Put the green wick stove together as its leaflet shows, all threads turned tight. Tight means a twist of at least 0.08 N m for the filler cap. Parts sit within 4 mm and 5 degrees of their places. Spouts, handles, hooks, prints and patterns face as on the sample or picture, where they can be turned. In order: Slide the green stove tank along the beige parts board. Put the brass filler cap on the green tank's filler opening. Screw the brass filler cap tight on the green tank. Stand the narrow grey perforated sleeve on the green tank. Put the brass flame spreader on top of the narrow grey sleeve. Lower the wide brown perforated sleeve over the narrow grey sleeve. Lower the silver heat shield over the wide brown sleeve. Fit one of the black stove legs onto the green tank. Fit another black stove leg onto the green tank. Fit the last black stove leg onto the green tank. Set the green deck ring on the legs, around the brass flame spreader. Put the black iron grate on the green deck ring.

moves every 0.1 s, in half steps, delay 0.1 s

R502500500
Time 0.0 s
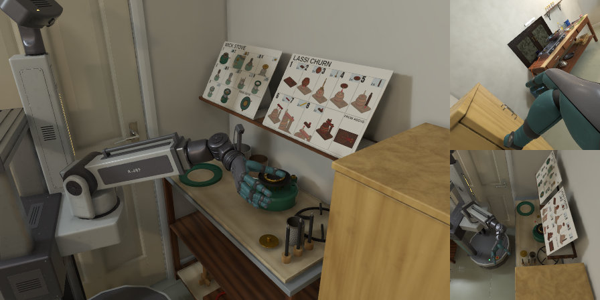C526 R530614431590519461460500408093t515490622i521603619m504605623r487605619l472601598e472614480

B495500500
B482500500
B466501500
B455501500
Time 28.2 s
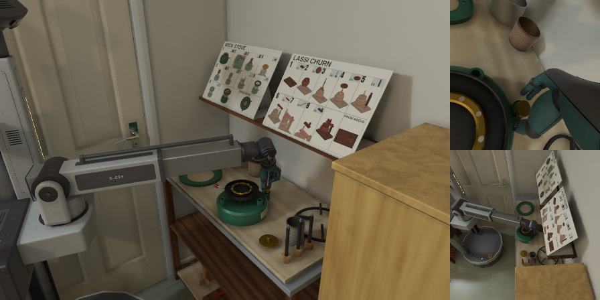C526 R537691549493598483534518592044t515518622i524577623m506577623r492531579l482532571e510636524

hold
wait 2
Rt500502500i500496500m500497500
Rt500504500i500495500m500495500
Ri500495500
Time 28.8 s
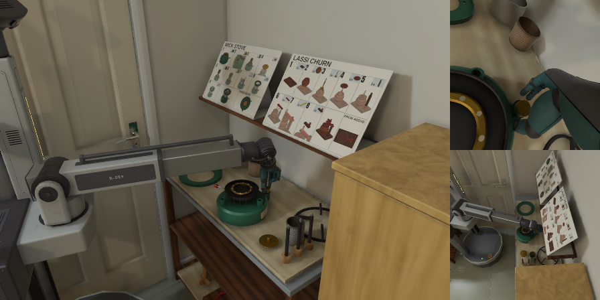C526 R537691548493598483534518592042t515519622i524575623m506576623r492531579l482532571e510636524

Rt500504500i500495500m500495500
Rt500503500i500495500m500495500
Rt500503500i500495500m500495500
Rt500504500i500495500m500495500
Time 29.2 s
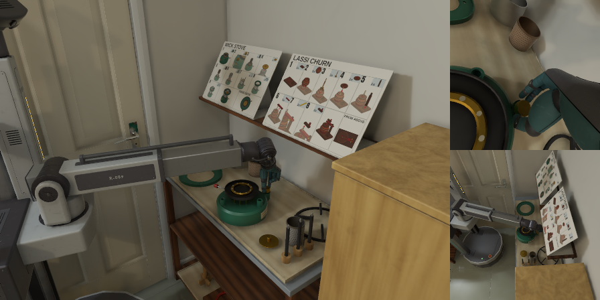C526 R537691548493598483534518592031t515523622i524569623m506569623r492531579l482532571e510636524

Rt500504500i500495500m500495500
Rt500499500i500495500m500495500
Ri500495499m500500499
Ri500495499m500501500
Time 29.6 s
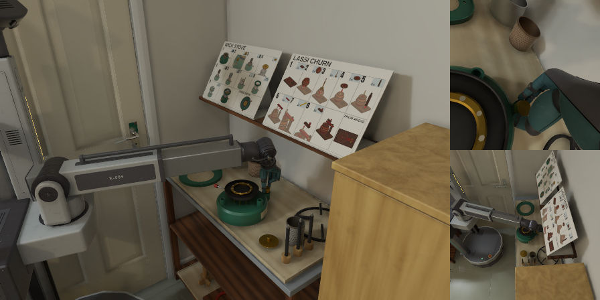C526 R537691548493598483534518592026t515524622i524563623m506566623r492531579l482532571e510636524

Rt500502500i499500500m500498500
Rt500508499i499498500m500495499r500500498l501500499
Rt501511498i499496499m500493498r500499496l501499496
Rt500509498m500494498l502499496
Rt500510498i499495499m500494498r500499496l502499496
Rt500511497i499495499m500493497r500499496l501499496
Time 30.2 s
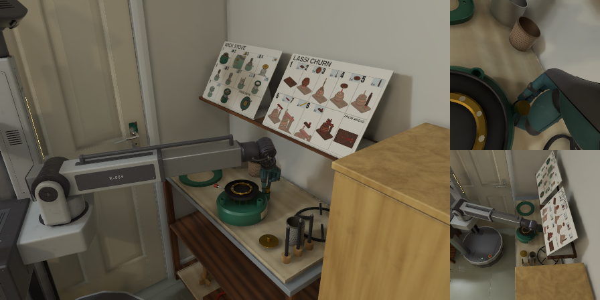C526 R537691549493598483534518592024t515525622i524562623m506565623r492531576l483531567e510636524

Rr500499496l501499496
Rr500499496l501499496
R502500500500502500500r500499496l501500496
R502500500500508500500r500499496
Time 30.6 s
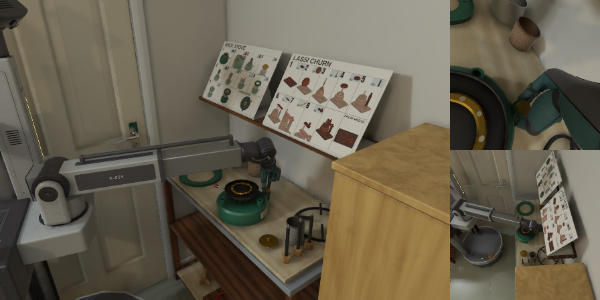C526 R537691549493598484534518592023t515525622i524561623m507565623r492529572l484530562e510636524

R502500498500518500500t500512497r500499496l500500498
R502500498500528500500m499494498r500499496l500500498
R502498498500534500500
R504500496500540500500r500500496l500501499
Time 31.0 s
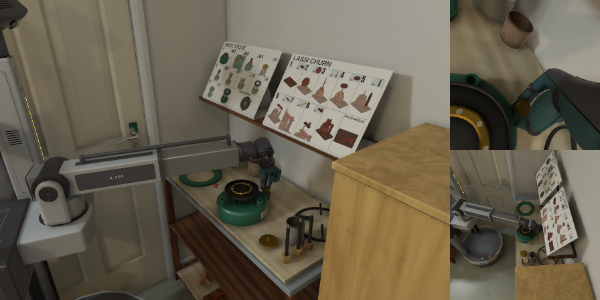C526 R537691549491598485545518587023t515525622i524561623m507565623r492528568l484530559e508636524

R504500496500546500500t501511497m500493498l500501499
R502500496500548500500t501513496i499495498m500492497
R502500496500546500500t502514496i499493499m500491497r500501498
R502500496500546500500t502515495i499492498m499490496
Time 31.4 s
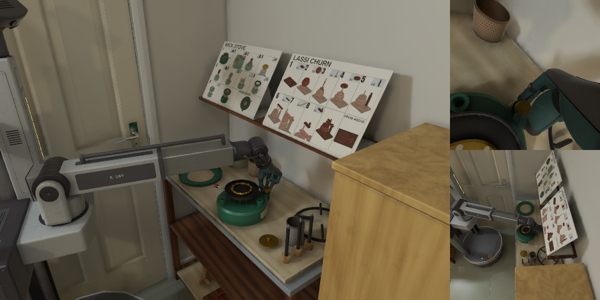C526 R538691549486598489574518565023t515526622i524562623m506566623r492528565l483531556e503636526

R502500494498546500500
R500500494498546500500t501515496i498492498
R500500494500546500500t500514496m500489496
R500500494500546500500
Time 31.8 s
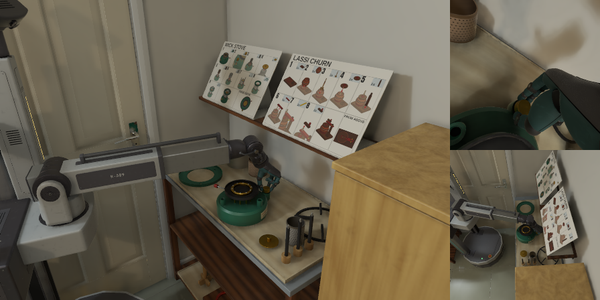C526 R538691548483598494592518536022t516527622i524562623m506566623r492529564l483531556e499636530

R500500494498548502500
R498500492498548502500
R498500492498544500500
R498500492500538500500
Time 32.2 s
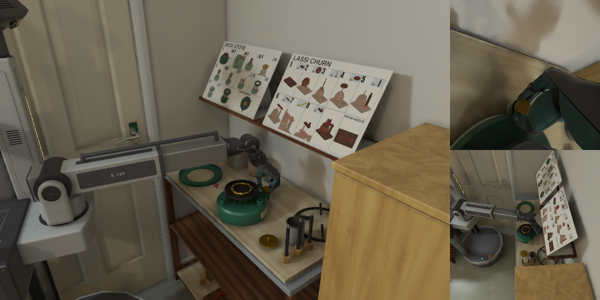C526 R538691548482598500598518502023t516527622i524563623m507566623r492529564l483531556e496636535

R496500494500530502500
R496500494498522502500
R496500494498514502500
hold
